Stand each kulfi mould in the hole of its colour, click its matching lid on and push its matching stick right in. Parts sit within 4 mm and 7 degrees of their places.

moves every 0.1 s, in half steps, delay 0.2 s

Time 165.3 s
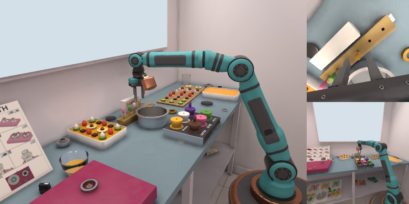C520 R476606560500600500589500547037

R503528500
hold
hold
hold
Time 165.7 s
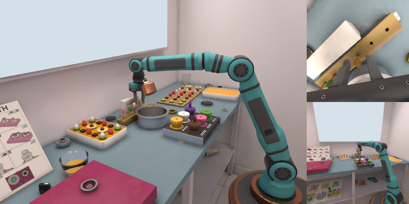C520 R476612560500600500589500547037

R503498498500500500463
hold
hold
R503496500
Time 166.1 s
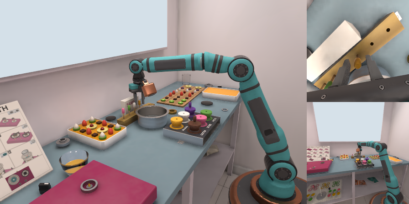C520 R476613560500600500589500547015

hold
hold
R503486500
R503470500
R503440500
